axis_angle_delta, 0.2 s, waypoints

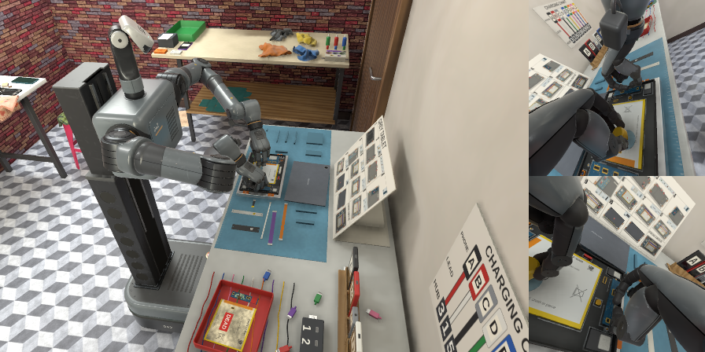R 420 47 28, 0 0 -100, 97 -23 0, 0, tips 17 36 108, 25 55 109, 6 45 63, -13 42 57. L 411 179 58, 2 -6 -100, -55 83 -6, 13, tips 17 -29 123, 25 -59 125, 6 -58 124, -14 -43 56. Base. Camera 608 -926 950, -12 75 -65, 99 14 -1

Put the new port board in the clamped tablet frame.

right position: 0.0 0.0 -0.2; rotation: -0.01 0.01 1.00 1.0; thumb: 0.1 0.6 -0.3; index: -0.1 -0.6 -0.3; middle: 0.0 0.0 0.0; ring: 0.0 0.0 0.0
left position: 0.0 0.0 -0.1; rotation: -0.88 -0.30 -0.36 0.1; gripper: 0.0; thumb: 0.8 -4.6 -2.5; index: -0.3 2.9 -1.5; middle: 0.0 2.0 -1.2; ring: 0.0 0.0 0.0
base: 0.0 0.0 0.0
